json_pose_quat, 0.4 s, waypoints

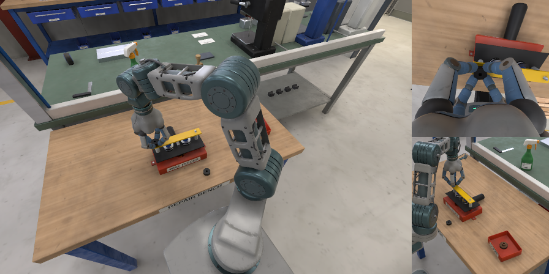R 492 83 138, 0 0 -100, -67 -74 0, 23, tips 0 -21 156, 21 0 157, 0 21 157, -21 0 157. Base. Camera 8 126 688, 56 -31 -76, -48 -88 0
{"arm": {"position": [0.492, 0.083, 0.138], "rotation": [0.001, -0.933, 0.360, 0.001], "gripper": 0.023, "thumb": [0.000, -0.021, 0.156], "index": [0.021, 0.000, 0.157], "middle": [0.000, 0.021, 0.157], "ring": [-0.021, 0.000, 0.157]}, "base": [0.000, 0.000, 0.000]}

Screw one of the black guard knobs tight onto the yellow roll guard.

{"arm": {"position": [0.491, 0.083, 0.140], "rotation": [-0.001, -0.955, 0.295, 0.002], "gripper": 0.035, "thumb": [0.000, -0.029, 0.157], "index": [0.029, 0.000, 0.157], "middle": [0.000, 0.029, 0.157], "ring": [-0.029, 0.000, 0.157]}, "base": [0.001, 0.000, 0.000]}
